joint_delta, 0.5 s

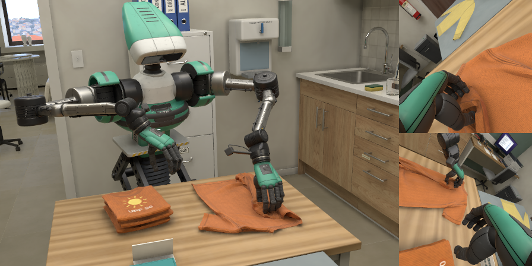R joints 107 71 -94 121 -90 55 -173, 472 -171 182, 0 0 -100, 72 70 0, 46, tips 15 16 124, 21 77 125, 4 78 125, -13 78 122, -28 80 109. L joints 101 36 -114 89 62 -41 53, 609 106 27, -1 0 -100, -95 30 1, 40, tips 15 -19 124, 21 -74 125, 4 -74 125, -13 -74 121, -27 -77 109. Torso joints 228. Base. Camera 1564 -676 641, -83 48 -28, 51 86 -4

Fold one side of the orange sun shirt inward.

R500500500500500500500501t500500500i500500500m500500500r500500500l500500500 L498499500498499501500483t500492500i500510500m500510500r500509500l500510500
